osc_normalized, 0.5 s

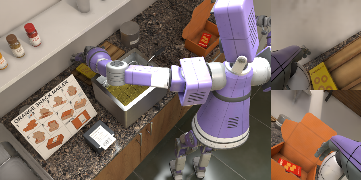R 473 -242 1111, 29 28 -91, 65 64 41, 73, tips 15 3 125, 21 91 125, 4 91 125, -13 91 122. L 410 669 983, -3 -2 -100, -70 -71 3, 96, tips 15 36 106, 21 -130 107, 4 -130 108, -13 -131 104. Base. Camera -628 505 2234, 55 -7 -83, -13 -99 -1

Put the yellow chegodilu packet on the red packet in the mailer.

[0.000, 0.000, 0.000, 0.000, 0.000, 0.000, -0.51, 0.000, 0.000, 0.000, 0.000, 0.000, 0.000, 0.000, 0.000, 0.000, 0.000, 0.000, 0.000, -0.002, -0.005, -0.248, 0.000, 0.000, 0.000, -1.00, 0.000, 0.000, 0.000, 0.000, 0.000, 0.000, 0.000, 0.000, 0.000, 0.000, 0.000, 0.000, 0.000, 0.000, 0.000]
